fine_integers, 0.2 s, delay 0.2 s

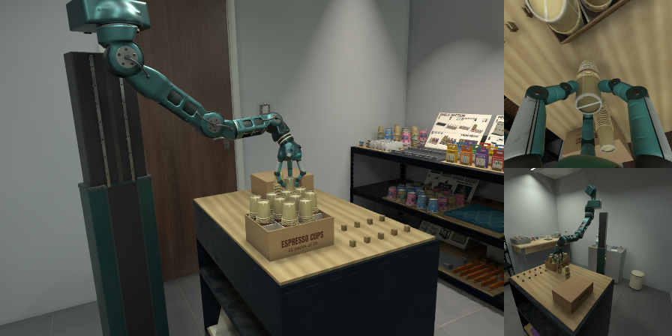R 263 529 169, 0 0 -100, -98 -21 0, 37, tips 0 -26 152, 23 13 152, -24 14 152. Base. Camera 1177 -470 534, -73 65 -22, 67 74 -5
26322,52863,16913,24402,-19782,-38,3688,0,-2608,15206,2329,1345,15200,-2360,1363,15202,0,0,0

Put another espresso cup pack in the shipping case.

27845,48527,25050,24082,-19777,8,2193,0,-1475,14751,798,442,14526,-768,467,14421,0,0,-3
